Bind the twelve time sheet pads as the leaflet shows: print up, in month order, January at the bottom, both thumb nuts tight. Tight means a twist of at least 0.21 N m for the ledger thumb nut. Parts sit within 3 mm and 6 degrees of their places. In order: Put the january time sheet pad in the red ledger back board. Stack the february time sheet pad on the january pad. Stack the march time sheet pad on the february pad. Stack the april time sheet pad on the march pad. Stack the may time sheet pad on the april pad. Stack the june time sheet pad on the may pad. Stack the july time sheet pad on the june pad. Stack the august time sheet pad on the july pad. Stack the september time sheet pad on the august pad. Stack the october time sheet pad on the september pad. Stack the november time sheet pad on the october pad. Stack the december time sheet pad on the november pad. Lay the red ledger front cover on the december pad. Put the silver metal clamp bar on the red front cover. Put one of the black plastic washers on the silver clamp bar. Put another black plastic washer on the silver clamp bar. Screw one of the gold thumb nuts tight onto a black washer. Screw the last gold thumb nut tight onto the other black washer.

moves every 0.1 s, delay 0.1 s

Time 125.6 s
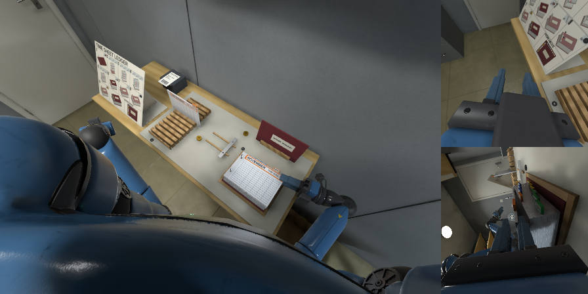C559 R562663308414510551507600494017e551654226 L379637357450558565586521547036e447653269 E517560

R515483492500506500500
R511471498
R505461505501501500500
R493458515505500497500
R481460523509499493500
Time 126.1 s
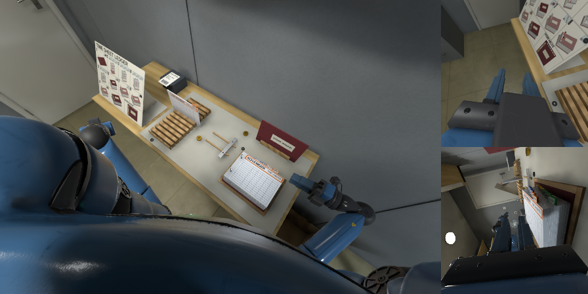C559 R569651305419510558507600493017e551654227 L379637357450558565586521547036e447653270 E517560

R470472530513498489500
R461484535517498487500
R453491540520497485500
R449494543522497483500
R447496545522498483500
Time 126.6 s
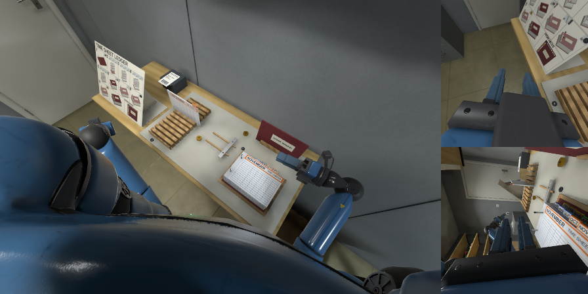C559 R551637323419512558528594519017e554654228 L379637357450558565586521547036e447653270 E517560

R446496545522498483500
R446495545523497482500
R446496546523497482500
R446496546523498482500
R446495545522498482500
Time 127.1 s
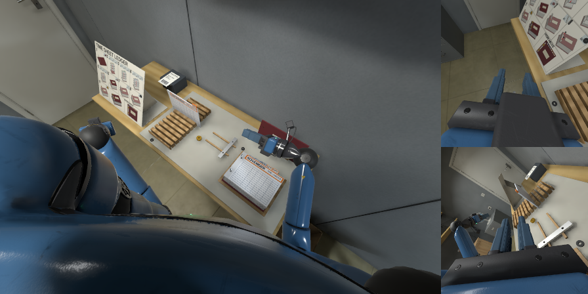C559 R522635348420515559553564556017e557653240 L379637357450558565586521547036e447653270 E517560

R446495544522498482500
R448496543521498482500
R455498538518498485500
R461499532515498487500
R464503529512499490500
